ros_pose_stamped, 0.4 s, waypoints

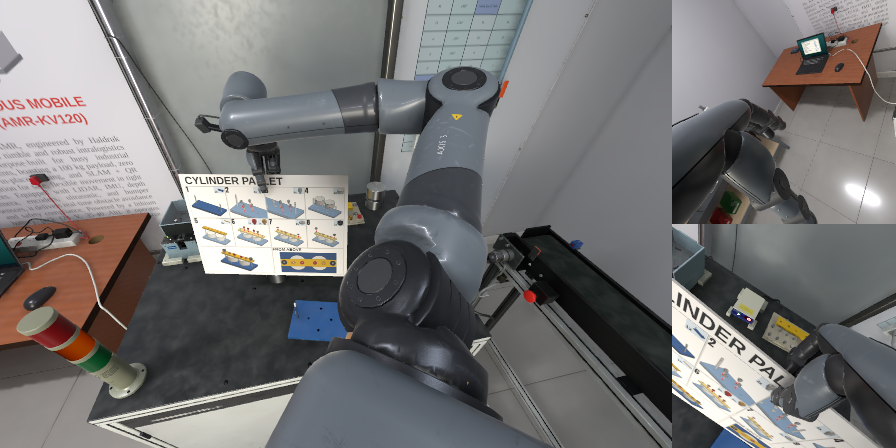R 489 -487 406, -12 22 -97, 44 -86 -25, 0, tips 17 36 123, 24 50 123, 6 50 123, -14 43 56. L 429 392 621, 0 0 -100, -100 0 0, 96, tips 17 13 122, 29 -106 123, 6 -107 125, -18 -107 121. Base. Head -64 41. Camera 87 -76 752, 33 -68 -66, -90 -44 0
right_pose: {position: {x: 0.4885, y: -0.4866, z: 0.4061}, orientation: {x: -0.964, y: -0.235, z: 0.035, w: 0.121}}
right_gripper: {position: 0.0000}
right_thumb: {thumb_x: 0.0169, thumb_y: 0.0362, thumb_z: 0.1228}
right_index: {index_x: 0.0238, index_y: 0.0503, index_z: 0.1229}
right_middle: {middle_x: 0.0056, middle_y: 0.0495, middle_z: 0.1228}
right_ring: {ring_x: -0.0136, ring_y: 0.0427, ring_z: 0.0560}
left_pose: {position: {x: 0.4286, y: 0.3917, z: 0.6207}, orientation: {x: -0.707, y: 0.707, z: 0.000, w: 0.000}}
left_gripper: {position: 0.0960}
left_thumb: {thumb_x: 0.0169, thumb_y: 0.0127, thumb_z: 0.1219}
left_index: {index_x: 0.0291, index_y: -0.1060, index_z: 0.1235}
left_middle: {middle_x: 0.0056, middle_y: -0.1069, middle_z: 0.1246}
left_ring: {ring_x: -0.0180, ring_y: -0.1070, ring_z: 0.1210}
base: {forward: 0.0000, left: 0.0000, turn_left: 0.000}
head: {pan: -1.115, tilt: 0.716}

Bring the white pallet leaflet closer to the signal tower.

right_pose: {position: {x: 0.5895, y: -0.3680, z: 0.4072}, orientation: {x: -0.973, y: -0.195, z: 0.029, w: 0.123}}
right_thumb: {thumb_x: 0.0198, thumb_y: 0.0588, thumb_z: 0.1132}
right_index: {index_x: 0.0228, index_y: 0.0389, index_z: 0.1173}
right_middle: {middle_x: 0.0056, middle_y: 0.0417, middle_z: 0.1187}
right_ring: {ring_x: -0.0134, ring_y: 0.0424, ring_z: 0.0567}
left_pose: {position: {x: 0.4283, y: 0.3920, z: 0.6208}, orientation: {x: -0.707, y: 0.707, z: 0.000, w: 0.000}}
base: {forward: 0.0003, left: 0.0000, turn_left: 0.000}
